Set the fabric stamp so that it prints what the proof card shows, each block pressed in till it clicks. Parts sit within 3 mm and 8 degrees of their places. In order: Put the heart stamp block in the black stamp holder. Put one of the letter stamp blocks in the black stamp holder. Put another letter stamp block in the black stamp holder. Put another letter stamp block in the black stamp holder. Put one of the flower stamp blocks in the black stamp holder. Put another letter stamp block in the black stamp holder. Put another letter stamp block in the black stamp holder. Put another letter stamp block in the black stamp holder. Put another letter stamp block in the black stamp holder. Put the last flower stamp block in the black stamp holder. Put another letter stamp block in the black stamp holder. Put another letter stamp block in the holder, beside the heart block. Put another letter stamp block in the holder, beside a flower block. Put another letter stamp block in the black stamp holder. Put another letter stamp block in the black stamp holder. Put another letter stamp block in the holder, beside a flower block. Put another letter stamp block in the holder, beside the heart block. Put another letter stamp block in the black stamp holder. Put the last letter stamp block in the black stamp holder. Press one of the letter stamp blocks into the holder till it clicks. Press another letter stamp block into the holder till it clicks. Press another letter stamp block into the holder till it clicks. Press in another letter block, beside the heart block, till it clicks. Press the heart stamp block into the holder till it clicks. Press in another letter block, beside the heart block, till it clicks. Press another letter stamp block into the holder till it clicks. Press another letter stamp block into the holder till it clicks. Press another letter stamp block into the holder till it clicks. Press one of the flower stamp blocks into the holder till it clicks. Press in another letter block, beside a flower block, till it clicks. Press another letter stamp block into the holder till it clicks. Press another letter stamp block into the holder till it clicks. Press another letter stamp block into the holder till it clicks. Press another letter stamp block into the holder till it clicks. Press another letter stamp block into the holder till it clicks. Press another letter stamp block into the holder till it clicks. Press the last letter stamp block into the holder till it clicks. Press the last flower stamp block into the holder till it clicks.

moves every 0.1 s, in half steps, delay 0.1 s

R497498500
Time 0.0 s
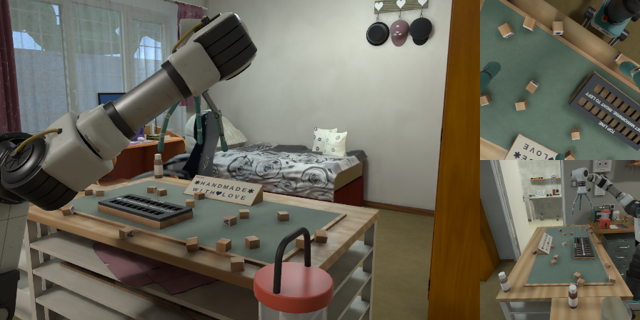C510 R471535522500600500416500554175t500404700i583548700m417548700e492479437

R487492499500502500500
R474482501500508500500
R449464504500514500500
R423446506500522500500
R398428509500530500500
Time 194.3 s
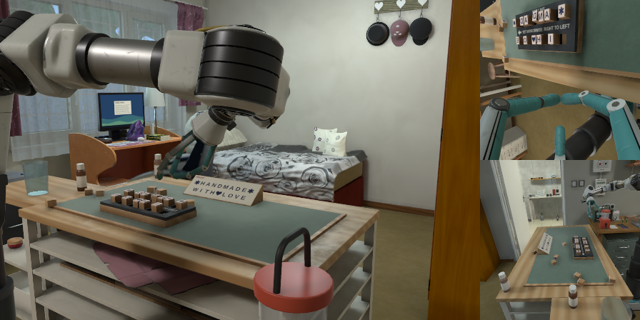C510 R460549499442571539522560423026t500493700i506504700m461523700e499492382

B493529543
B491538557
B489545566
B488547570
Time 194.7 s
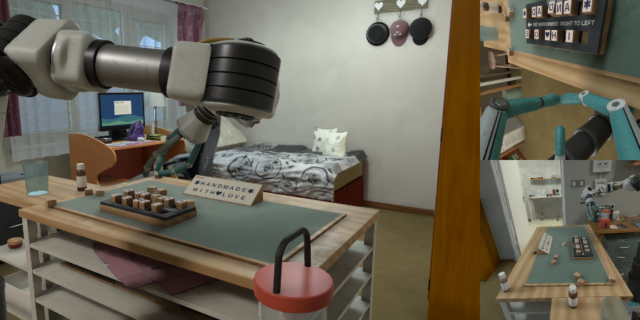C510 R444550512438571533530561427026t500493700i506504700m461523700e495493401

B488545569
B490539562
B492532551
B494522536
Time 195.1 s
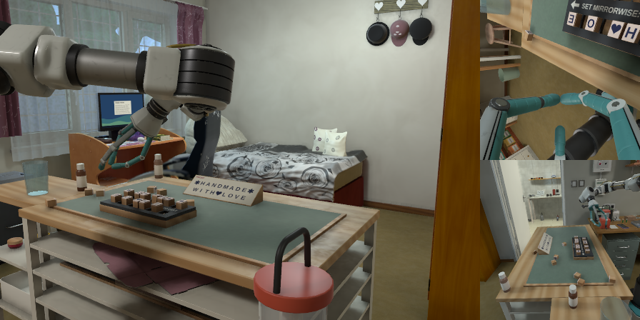C510 R408549532433572520545560434026t500493700i506504700m461522700e482492432

B497511520
B501505512
B508508519
B515517535
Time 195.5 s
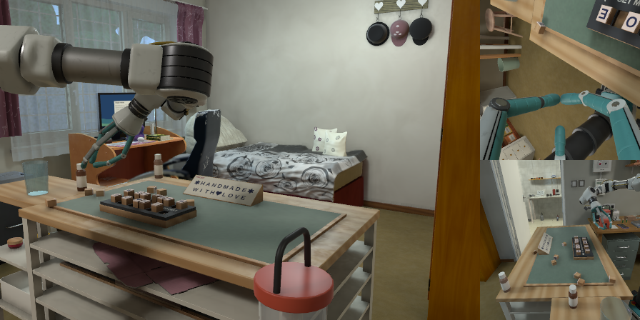C510 R396549537432572515549560437026t500493700i506504700m461523700e477491442

B522526551
B526532562
B529535568
B529535570
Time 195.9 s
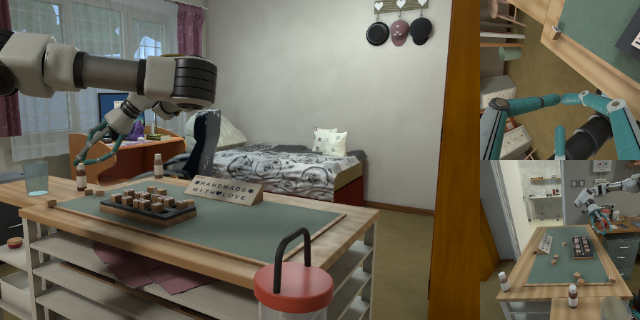C510 R380550554430571506557561444026t500493700i506504700m461523700e469492472

B527532566
B523526557
B517518543
B510510526
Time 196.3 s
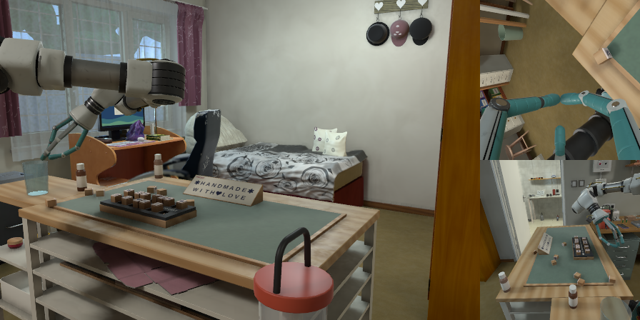C510 R344549575431572492567560456026t500493700i506504700m461523700e451492510

hold
hold
hold
hold
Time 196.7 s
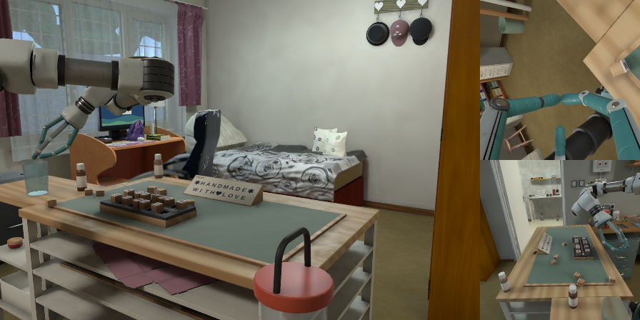C510 R338549578431571489569560459026t500493700i506504700m461523700e447491518

hold
hold
hold
hold
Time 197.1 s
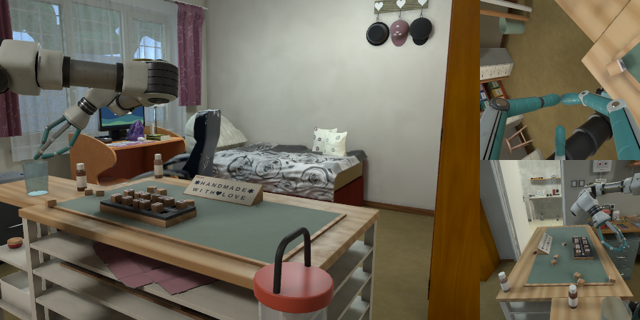C510 R339550578431571489568560459026t500493700i506504700m461523700e446492518

hold
hold
hold
R512502503498502497500
R529506513495502493500
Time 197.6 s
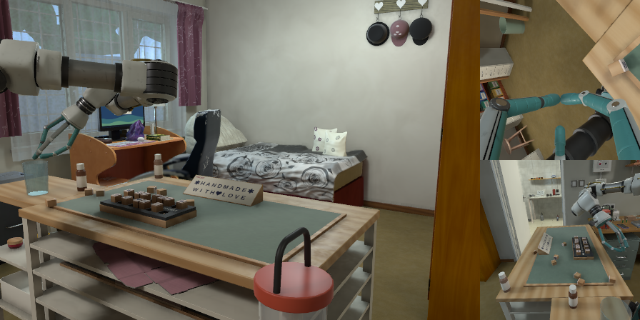C510 R338549578431571489568560459026t500493700i506504700m461523700e446492518

R555512529490506485500
R578518540484508477500
R600522554477514467500
R616526562470518458500
